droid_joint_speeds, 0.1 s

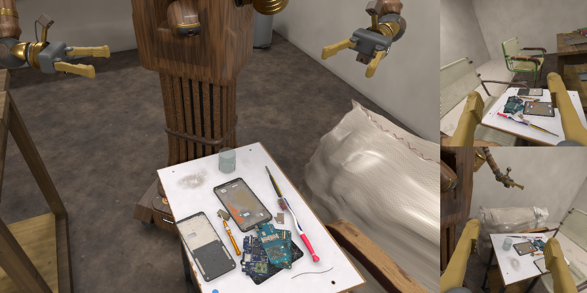R joints 125 22 15 99 51 -80 34, 406 -73 929, -33 94 -7, 94 33 2, 96. L joints 54 144 79 127 39 -55 40, 224 484 952, 93 -37 -7, -37 -93 4, 96. Torso joints 262. Camera 977 486 1298, -70 -29 -65, -38 92 0

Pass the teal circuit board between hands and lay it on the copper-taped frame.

[-0.02, -0.16, 0.00, -0.18, -0.13, -0.05, 0.10, 0.04, -0.04, -0.12, 0.07, 0.18, 0.18, 0.56, -0.06, 0.04, 0.000]
